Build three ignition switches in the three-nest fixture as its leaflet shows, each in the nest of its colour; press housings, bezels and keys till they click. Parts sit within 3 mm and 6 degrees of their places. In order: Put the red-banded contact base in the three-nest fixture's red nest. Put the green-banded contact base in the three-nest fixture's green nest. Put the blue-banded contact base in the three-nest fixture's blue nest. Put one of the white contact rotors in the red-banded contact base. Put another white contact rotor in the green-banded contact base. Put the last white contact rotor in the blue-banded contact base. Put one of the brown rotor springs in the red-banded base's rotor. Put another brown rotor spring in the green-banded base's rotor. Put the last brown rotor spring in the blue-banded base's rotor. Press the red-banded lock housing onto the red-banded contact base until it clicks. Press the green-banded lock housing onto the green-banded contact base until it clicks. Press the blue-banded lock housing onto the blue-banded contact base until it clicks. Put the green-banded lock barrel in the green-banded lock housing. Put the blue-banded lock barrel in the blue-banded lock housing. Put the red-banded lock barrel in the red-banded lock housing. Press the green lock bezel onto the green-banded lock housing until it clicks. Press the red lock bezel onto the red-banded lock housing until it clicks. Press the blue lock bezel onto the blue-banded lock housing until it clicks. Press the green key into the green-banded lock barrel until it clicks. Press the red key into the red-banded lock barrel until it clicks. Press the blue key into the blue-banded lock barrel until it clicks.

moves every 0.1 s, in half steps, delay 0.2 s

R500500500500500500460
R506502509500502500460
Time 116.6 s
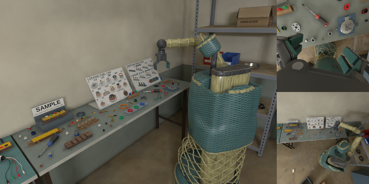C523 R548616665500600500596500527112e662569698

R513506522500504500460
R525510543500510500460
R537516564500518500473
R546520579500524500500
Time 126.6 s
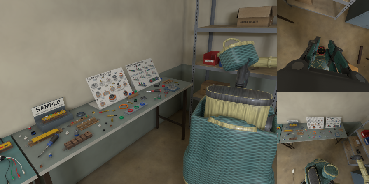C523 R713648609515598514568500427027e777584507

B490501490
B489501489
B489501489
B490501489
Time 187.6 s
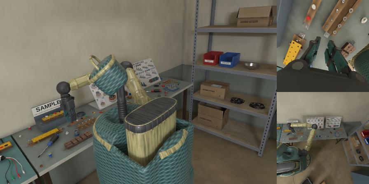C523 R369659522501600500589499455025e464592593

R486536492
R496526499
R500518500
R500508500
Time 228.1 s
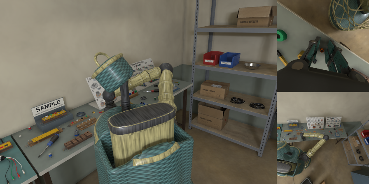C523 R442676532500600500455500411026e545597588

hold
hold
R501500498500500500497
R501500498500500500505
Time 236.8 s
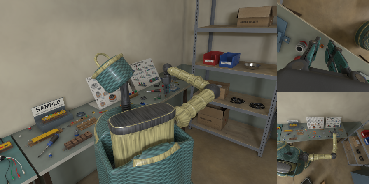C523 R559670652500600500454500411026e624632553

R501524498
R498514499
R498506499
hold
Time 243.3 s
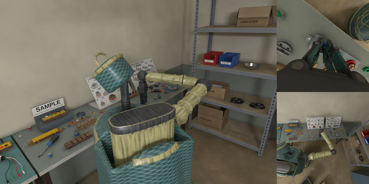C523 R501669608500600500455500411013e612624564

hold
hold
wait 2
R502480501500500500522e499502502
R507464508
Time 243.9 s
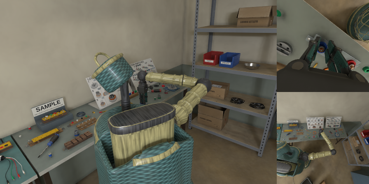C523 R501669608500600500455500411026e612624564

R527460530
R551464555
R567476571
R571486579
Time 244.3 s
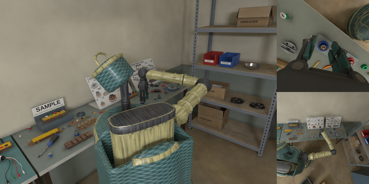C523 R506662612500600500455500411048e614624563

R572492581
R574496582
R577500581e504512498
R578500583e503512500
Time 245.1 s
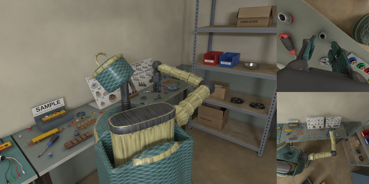C523 R539659648499600499455499411048e616626561

R567508574
R559512565
R543516546502500497500
R526518529
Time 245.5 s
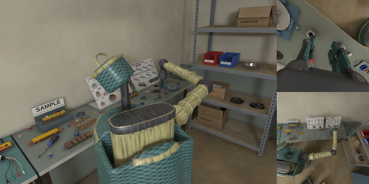C523 R553660664499600499455498411048e613626563

R512516514
R504512505
R497506500
hold
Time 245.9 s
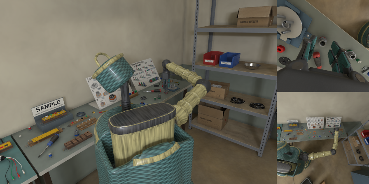C523 R560665671500600499455499411048e611626565

hold
hold
hold
hold
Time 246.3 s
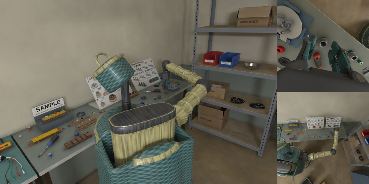C523 R559665671500600500455500411048e611626565

hold
R506500499
hold
hold
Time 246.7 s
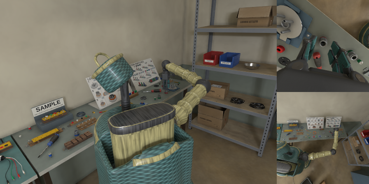C523 R559665671500600500455500411048e611626565

hold
R494508498
R494518498
R497528498
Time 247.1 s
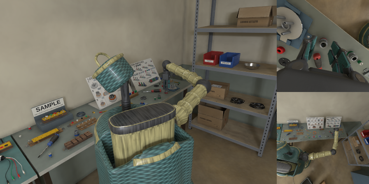C523 R560666671500600500455500411048e612626565

R498534499
R501532498
R500526500
R498516499
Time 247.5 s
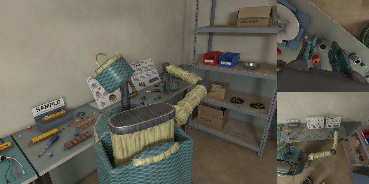C523 R560673671500600500455500411048e612628565

R497510498
R498504499
R498500499
hold
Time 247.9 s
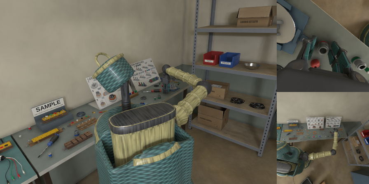C523 R560676671500600500455500411048e613629564

hold
hold
hold
R498500499
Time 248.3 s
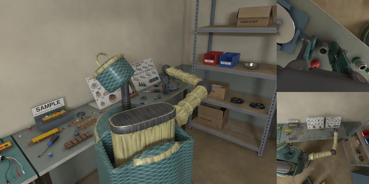C523 R560676671500600500455500411048e613629564

hold
hold
R500498500
hold
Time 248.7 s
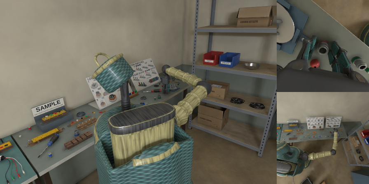C523 R559676671500600500455500411048e613629564

hold
R497498498500500500472
hold
R498498499
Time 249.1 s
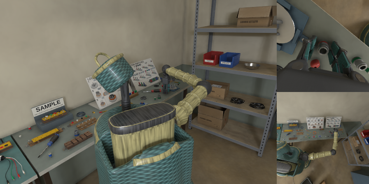C523 R560676671500600500455500411048e613629565

hold
hold
hold
hold
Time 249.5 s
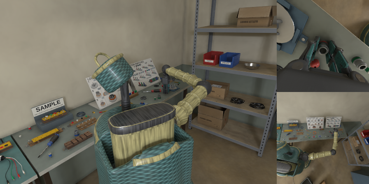C523 R559676671500600500455500411030e613629565

hold
R498480499
R494460495e499500502
R481440481e500494500
R466432465
R448434446
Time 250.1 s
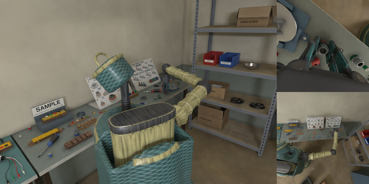C523 R559671670500600500455500411030e613628564

R434446431
R427458424
R425470420
R425480420
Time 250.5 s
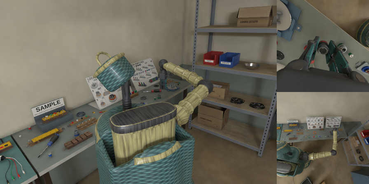C523 R547658658500600501455501411030e615625562

R426486421
R429494421
R429498421
R426498421e494498505
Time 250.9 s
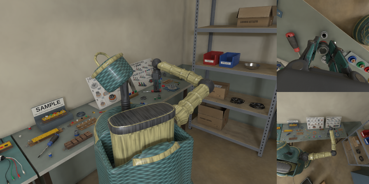C523 R531654641501600501455501411030e616624561

R423496419e487496511
R423498419e487492511
R425500420e483486513
R425502420e478486516
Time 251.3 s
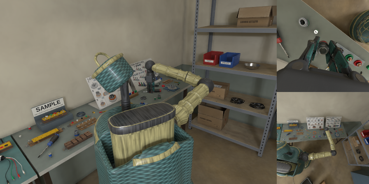C523 R517653625501600501455501411030e614623562

R423500419e473484520
R423502419
R423506419
R425512420
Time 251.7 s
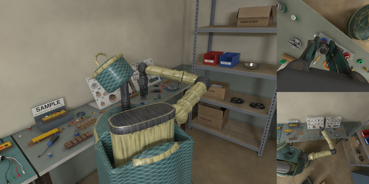C523 R501653608501600501455501411030e610620565

R426516421
R435522430e460488528
R447530444
R464534461
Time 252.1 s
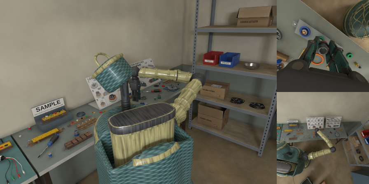C523 R483656588501600501455501411030e599613572

R478530479
R490524490
R495518496
R498510499
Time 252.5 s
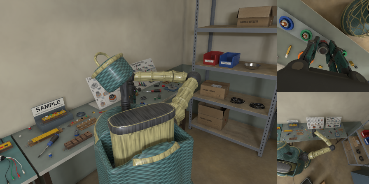C523 R476662581500600501455501411030e595613574

hold
hold
hold
R500498500
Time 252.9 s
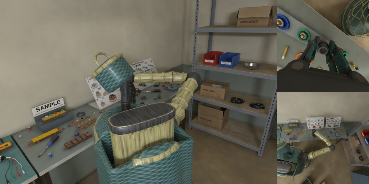C523 R476665581500600500455500411030e595614575

R497498500
R494500501
R490502503
R488502503
R489500502
R490500503
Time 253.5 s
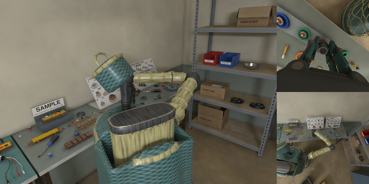C523 R474665582500600500455500411030e593614576

R492502504
R492506504
R493508502
R497508500
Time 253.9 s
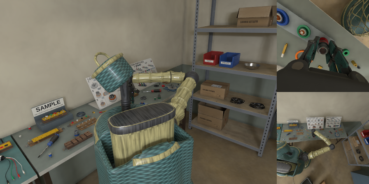C523 R472666582500600500455500411030e592613577

R498508499
R498510499
R498510499
R500510500
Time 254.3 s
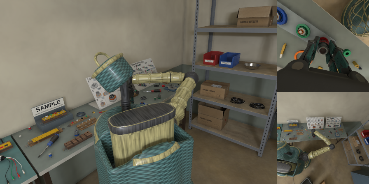C523 R472668583500600500455500411030e591614577

R501510498
R501510498
R500510500
R500514500
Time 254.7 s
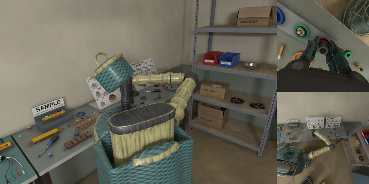C523 R472670583500600500455500411030e591615577

R500518500
R500522500
R499500502500500500500
R500500500
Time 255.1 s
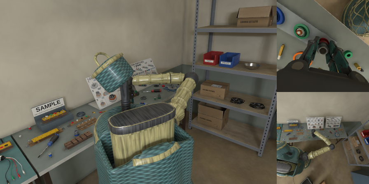C523 R472670583500600501455501411030e592615577

hold
hold
hold
hold
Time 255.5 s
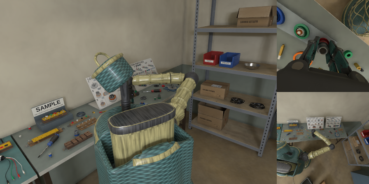C523 R472670583500600501455501411030e592615577

R498500499500500500513
R498502499498500499500
hold
hold
R501498498
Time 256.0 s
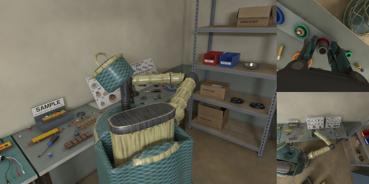C523 R472671583500600500455500411044e591615577

hold
hold
R498496499500500500504
R498482499
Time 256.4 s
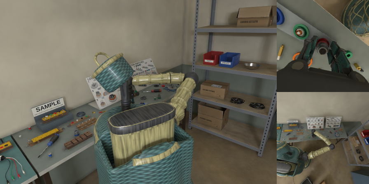C523 R472670583500600500455500411043e592615577

R502462501
R513444512
R527434527
R553450546500502500500
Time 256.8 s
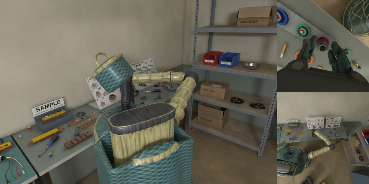C523 R473665583500600500455500411047e592613577

R571472565500504500500e551522471
R581490572500504500500e554532470
R583496576501504498500e553530469
R581498575501506498500e543526472
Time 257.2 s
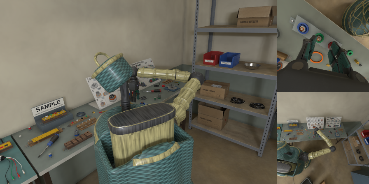C523 R488655597499600500453499412047e603615569

R581500575501506498500
R581502575501506498500
R583502573501506498500
R581502575501504498500
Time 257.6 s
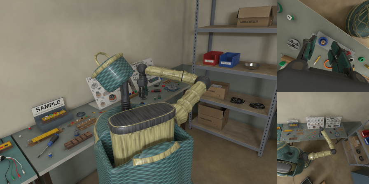C523 R504655611499600500449499414047e610619565

R583504576501504498500
R581508575501506498500
R578512573e516522489
R573520566502504497500
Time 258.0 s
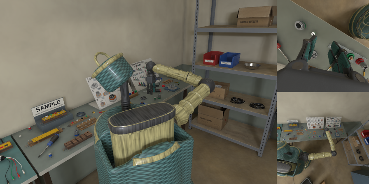C523 R522656628499600499446499416047e616623560

R563528556
R542530538503502500500
R522530521
R508524509
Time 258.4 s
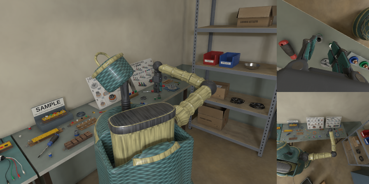C523 R538661642499600499444499417047e619627558

R500516503
R498508499
hold
hold
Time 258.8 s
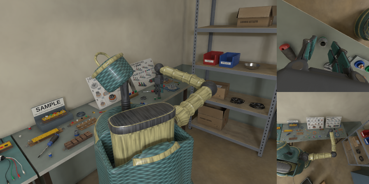C523 R539665643500600500444500417047e620628557

hold
R498508499
R498518499
R500530500
R500534500
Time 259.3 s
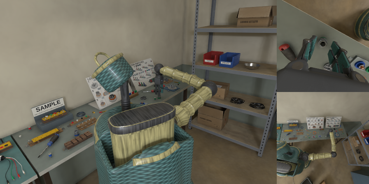C523 R539666643500600500444500417047e620628557

R498532499
R498524499
R498516499
R498510499
